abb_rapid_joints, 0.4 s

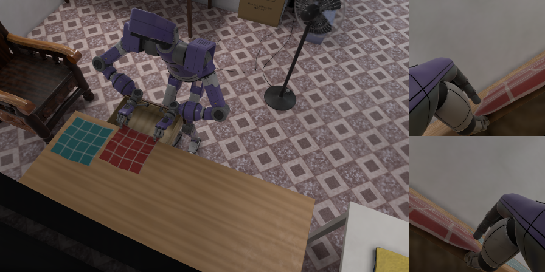R joints 59 54 -90 123 -60 -78 108, 453 -148 807, 76 2 -65, 65 2 76, 12, tips 15 28 124, 16 67 125, 6 43 74, -10 40 66. L joints 54 39 -86 120 -60 -83 97, 446 77 805, 76 1 -65, -65 -1 -76, 11, tips 15 -28 124, 15 -66 125, 6 -43 74, -10 -40 66. Torso joints 387. Base. Camera 1078 644 2184, -48 -20 -86, -41 91 1
T_ROB_R: MoveAbsJ [58.9,53.8,-90.5,122.7,-60.1,-77.6,108.1], vmax, fine, tool0;
T_ROB_R: g_MoveTo 12.3;
T_ROB_R: Set_thumb [15.3,27.9,124.3];
T_ROB_R: Set_index [15.6,67.0,125.1];
T_ROB_R: Set_middle [6.5,43.4,74.1];
T_ROB_R: Set_ring [-9.8,40.4,65.9];
T_ROB_L: MoveAbsJ [54.1,39.5,-86.3,120.0,-60.5,-83.5,97.1], vmax, fine, tool0;
T_ROB_L: g_MoveTo 11.4;
T_ROB_L: Set_thumb [15.2,-28.1,124.5];
T_ROB_L: Set_index [15.2,-65.6,125.5];
T_ROB_L: Set_middle [6.3,-43.3,74.2];
T_ROB_L: Set_ring [-10.0,-40.3,66.2];
Set_torso [387.4];
Set_base [0.0,0.0,0.0];

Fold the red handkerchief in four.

T_ROB_R: MoveAbsJ [58.2,54.2,-90.6,123.8,-60.7,-78.3,107.7], vmax, fine, tool0;
T_ROB_R: g_MoveTo 4.5;
T_ROB_R: Set_thumb [15.4,33.8,124.3];
T_ROB_R: Set_index [15.6,61.8,125.1];
T_ROB_R: Set_middle [6.5,43.3,74.4];
T_ROB_R: Set_ring [-10.6,39.9,65.7];
T_ROB_L: MoveAbsJ [53.5,39.8,-86.6,120.9,-61.4,-84.1,96.8], vmax, fine, tool0;
T_ROB_L: g_MoveTo 1.2;
T_ROB_L: Set_thumb [15.3,-35.0,124.5];
T_ROB_L: Set_index [16.3,-57.8,125.5];
T_ROB_L: Set_middle [6.3,-43.6,74.8];
T_ROB_L: Set_ring [-10.0,-40.3,66.3];
Set_base [-0.1,0.0,0.0];
